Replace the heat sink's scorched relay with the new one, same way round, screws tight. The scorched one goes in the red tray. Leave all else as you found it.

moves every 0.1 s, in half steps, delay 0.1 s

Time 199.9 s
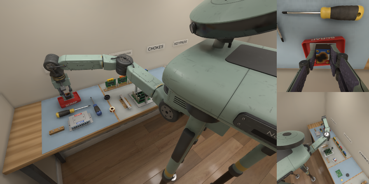C540 R389638408492599514414500450031e483588415

R492506509
hold
hold
R499508499
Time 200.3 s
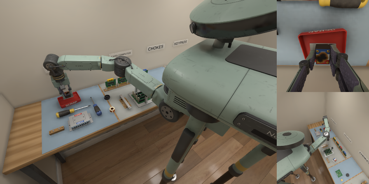C540 R386640411491598515414500450031e481589414

R497518497
R496530496
R496540496
R496538496
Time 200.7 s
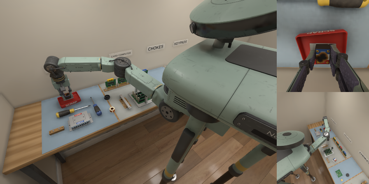C540 R386644411491598515414500450031e481591414

R496530499
R499520499
R500510500500500500516
hold
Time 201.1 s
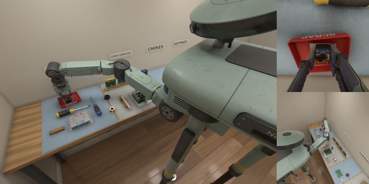C540 R385651411491598515414500450031e480594414

hold
hold
hold
hold
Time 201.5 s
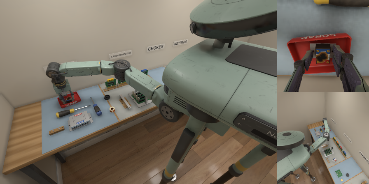C540 R385651411491598515414500450048e480595414

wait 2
R500488500
R500470500
R501442499
R501418499
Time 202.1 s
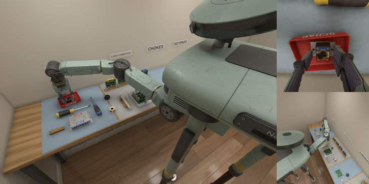C540 R385648411491598515414500450048e480593414

R500398500
R501390501
R506390503500502500500
R516400504500504500504
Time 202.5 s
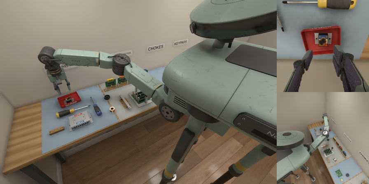C540 R385627411491598515414500449048e479583410

R543428511499510501500
R571458519497518500500
R595482529497524500500
R606496529494526500500
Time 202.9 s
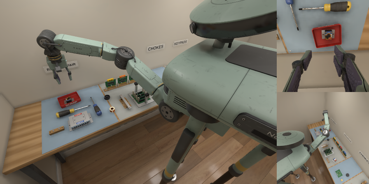C540 R394610413491598515410499456052e486574413

R615502531493526501500
R613504533494526500500e601504563
R612504531494528500500
R613504530493528499500
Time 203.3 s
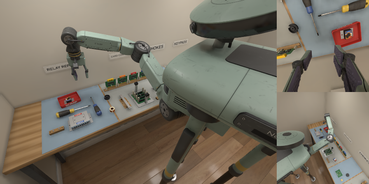C540 R419609420492599514403496475052e509573428

R618502531494528497500
R618502531494528497500
R615504531496528499500
R616504533496530499500
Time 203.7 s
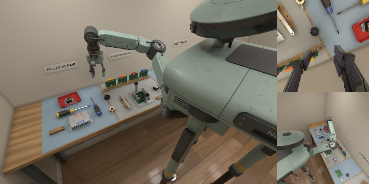C540 R444609426494599511400495495052e532573436

R618502531493530499500
R618502531493528499500
R613502530496526499500
R613502530497528497500
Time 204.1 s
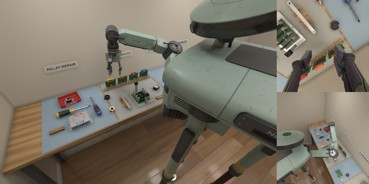C540 R469610433496600509402495517052e557575437

R618502531496530499500e614486461
R615502531496528499500e608484452
R616502530497528497500e599502454
R613502530497526497500e590516457
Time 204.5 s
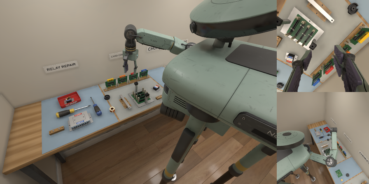C540 R494610440498600507407496538052e582574430

R612502531496528499500e587492440
R612502531496528499500e583482430
R616500530497528497500
R611502530497526497500
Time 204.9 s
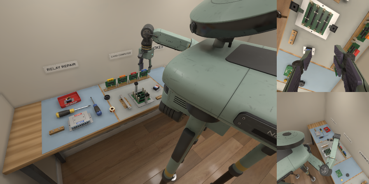C540 R519610447500600505417497556052e601574417

R591512525497522497500
R571526519500518497500e535498456
R538542512e522486463
R516554504501504499500e514502483
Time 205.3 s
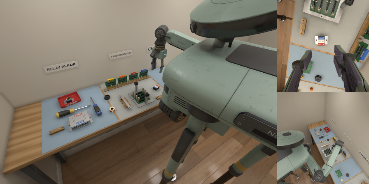C540 R540613452502600503428499570052e613576406

R504562501e510522498
R500566500e509528503
R500564500
R500564500
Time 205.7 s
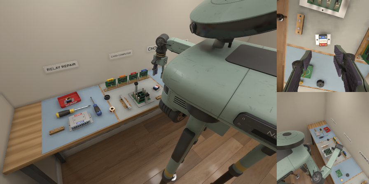C540 R542626453503600503430500571052e616579404

R500560500
R499558499
R500542500
R500526500
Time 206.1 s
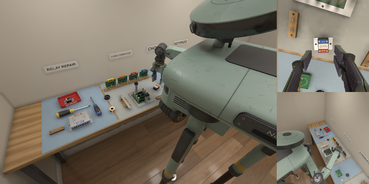C540 R542640453503600504429499571052e617586405

R500510500
hold
hold
R500504500
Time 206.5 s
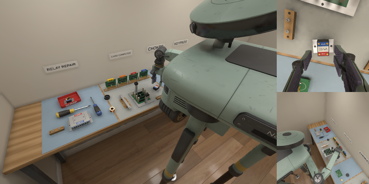C540 R542643453503600504429499571052e618588405

R500510500500498500500
R497518500
R497524500500498500500
R497528500500496500500
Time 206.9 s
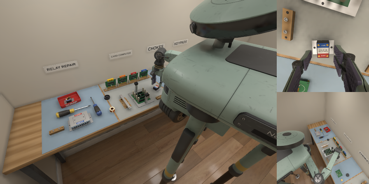C540 R541646453503600504429499570052e618589405

R497528497
R499520499
R499512499500498500500
R500506500
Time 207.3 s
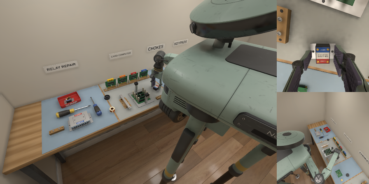C540 R541651453503600504428500569052e618591406

R500502500
hold
R500500500500500500474
hold
hold
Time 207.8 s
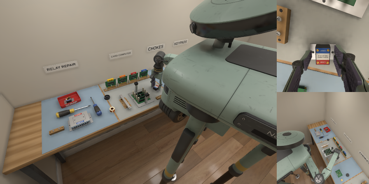C540 R541652453503600504427500568049e618592406

hold
hold
hold
hold
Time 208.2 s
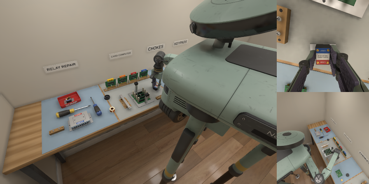C540 R541652453503600504427500568032e618592406

R500500500500500500493
R500500500500500500504
hold
hold
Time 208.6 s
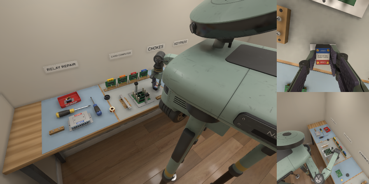C540 R541652453503600504427500568031e618592406

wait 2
R500492500
R500480500
R500454500
R500428500
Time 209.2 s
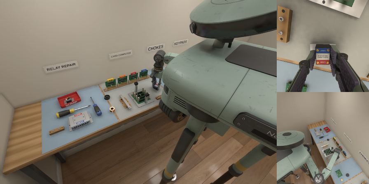C540 R541649453503600503427499568031e618591406

R500402500
R500388500
R499386499
R491392494499498499500
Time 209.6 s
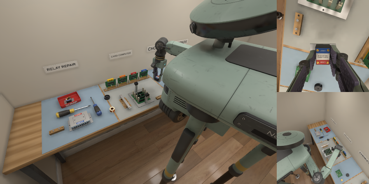C540 R541626453502600504427499568031e616581405

R473416482499492499500
R449442467500486500500
R426472450500478500500
R409492439499472499500
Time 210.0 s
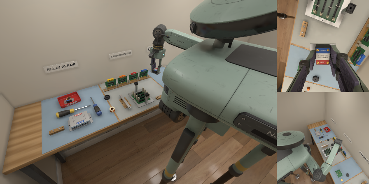C540 R533610447502600504422499562031e611572406

R403500436499470501500e448494550
R403500433499470501500e440504559
R402500432499470501500e428500559
R402500435499472501500
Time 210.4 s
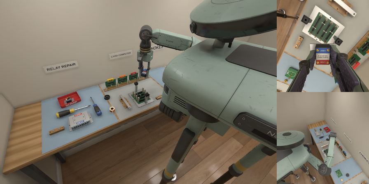C540 R511609432502600504409500542031e599570417

R402500435499472501500
R403500433499470501500
R400500433499468501500e394500548
R402500435500470503500e389510545
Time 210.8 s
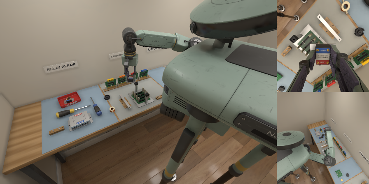C540 R490609417502600504402501521031e579565427

R400500433500472503500
R402500435499472501500
R402498435499470501500e374514517
R400500433500470503500e370520510
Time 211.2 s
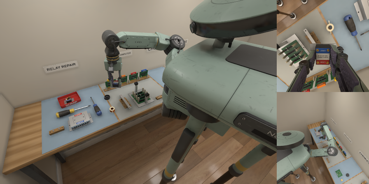C540 R468609403500600504400500499031e554565433

R400502433500470503500
R403498433501470501500
R400498433501470501500
R400500436500470503500
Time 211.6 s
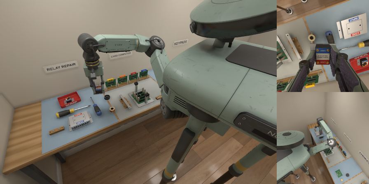C540 R446609387499600504403500476031e526567432

R402500435500470503500
R406500436500472503500
R419506446500476503500
R439516462500482503500
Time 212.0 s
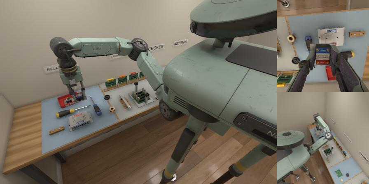C540 R425609373498600503411500455031e502567422

R463528481500490503500
R484538496501496501500
R497542500
R500544503
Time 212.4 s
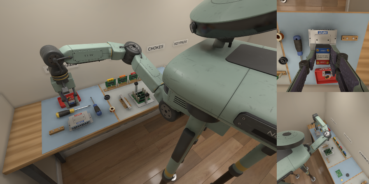C540 R419616369497600504414500449031e493570417

R500542503
R501542501
R501542501
R500542500
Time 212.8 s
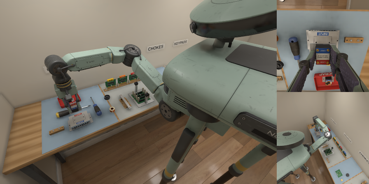C540 R419626369497600504414499449031e493575419

R499544501
R500542500
R500540500
R500538500
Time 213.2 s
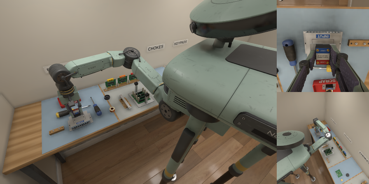C540 R419636369497600504414500449031e492579421

R500530500
R500518500
R500506500
hold
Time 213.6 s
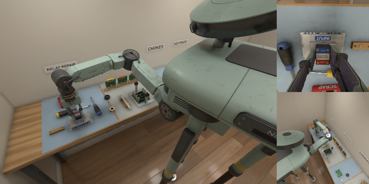C540 R419642369497600504414499449031e492582422

hold
R500500500
R500504500
R500508500499500499500
R500508500
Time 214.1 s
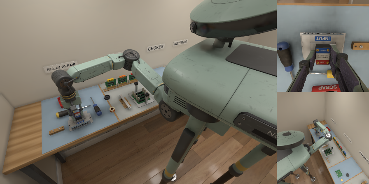C540 R419642369497600503414499449031e492582422

R500506500
R500504500
hold
R501502499500500500514
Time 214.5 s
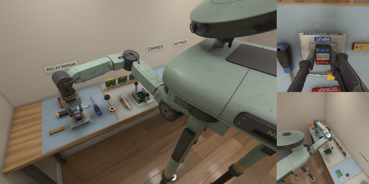C540 R419644369498600503414500449031e492583422

hold
hold
hold
hold
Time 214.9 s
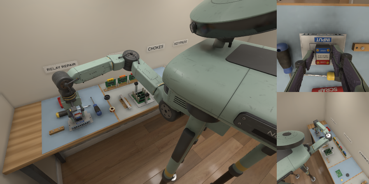C540 R419644369498600503414500449046e492583422

hold
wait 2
R500490500
R497478500500502500467
R486468492500514500500
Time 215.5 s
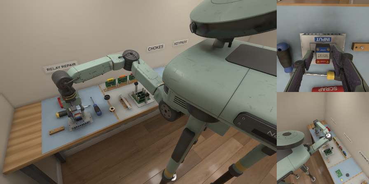C540 R419642369498600503414500449046e492583422

R469464478500530500500
R443474461497556500500
R422488448496578501500
R409496442497588503500
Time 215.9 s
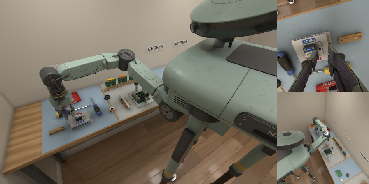C540 R409636363499600502402499479019e486580415

R406500439499590501500
R422512448497576500500
R440526461499558501500
R463544478500536503500
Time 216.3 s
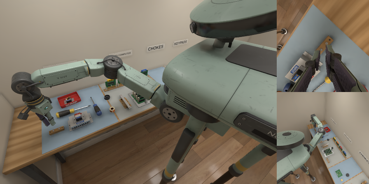C540 R391637350501600500408501540012e471581396

R486552492500514503500
R497544500
R500530500
R500516500
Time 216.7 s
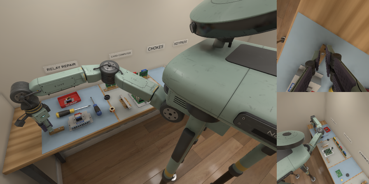C540 R388647348500600500413500549012e467586392

hold
hold
hold
R500502500
R500506500
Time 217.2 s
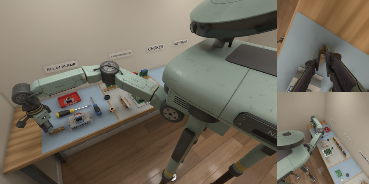C540 R388648348500600500413500549012e467587392

R500512500
R500514500
R500512500
R500508500
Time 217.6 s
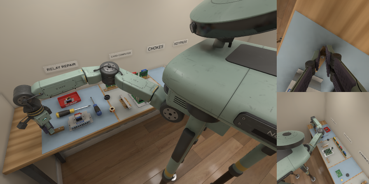C540 R388651348500600500413500549012e467588392

hold
R500502500
R500502500500502500496
hold
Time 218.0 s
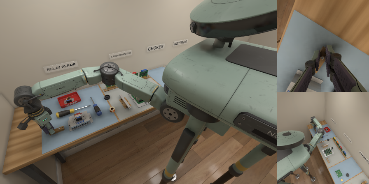C540 R388651348500600500413500549012e467588392

hold
R500500500500500500497
hold
hold
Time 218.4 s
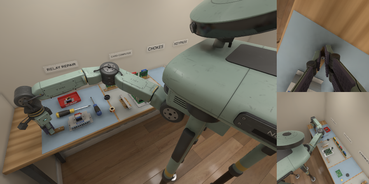C540 R388652348500600500413500550008e467588392

hold
hold
R500494500
R500486500
R500470500
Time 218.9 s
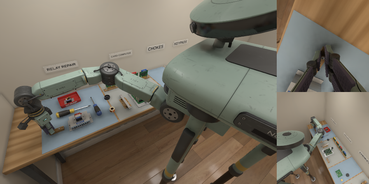C540 R388651348500600500413500550008e467588392

R503454500
R511438506
R521430515
R546446531501500496500
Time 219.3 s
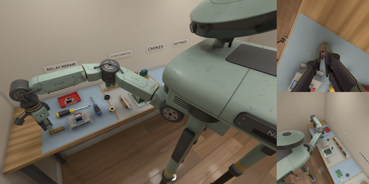C540 R389642349500600500413500550008e468583392

R570474546503500494500
R581494551503500494500e560472570
R580508550503500494500
R561522538
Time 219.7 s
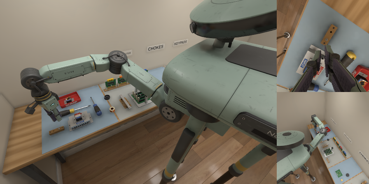C540 R402634358502600502413501550008e478576404

R536530524501500496500
R517534511
R507528504
R503518503
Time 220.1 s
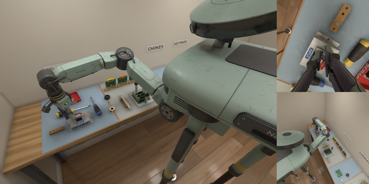C540 R411640363504600503413502550008e484576412

R501510501
hold
hold
hold
